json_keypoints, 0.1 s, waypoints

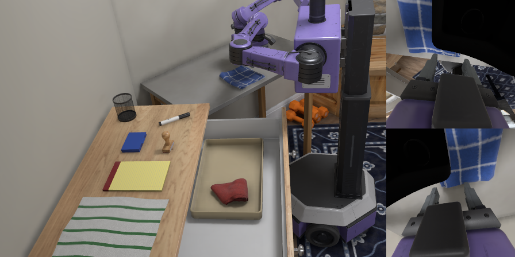R 441 -240 152, 5 4 -100, 66 75 6, 63. L 347 -159 153, 5 5 -100, -67 -74 -6, 63. Base. Camera 31 1670 1093, 30 -76 -57, -95 -27 -14
{"right": {"points": [435.6, -245.2, 271.4, 413.6, -270.7, 149.1, 468.5, -209.0, 154.3]}, "left": {"points": [342.1, -164.9, 272.6, 319.8, -190.0, 150.2, 375.2, -128.9, 155.5]}, "base": [0.0, 0.0, 0.000]}

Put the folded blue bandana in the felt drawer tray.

{"right": {"points": [431.9, -250.7, 271.2, 409.8, -275.1, 148.6, 464.3, -213.2, 154.4]}, "left": {"points": [338.3, -168.8, 272.6, 316.3, -194.3, 150.2, 371.3, -132.9, 155.4]}, "base": [-0.2, 0.0, -0.001]}
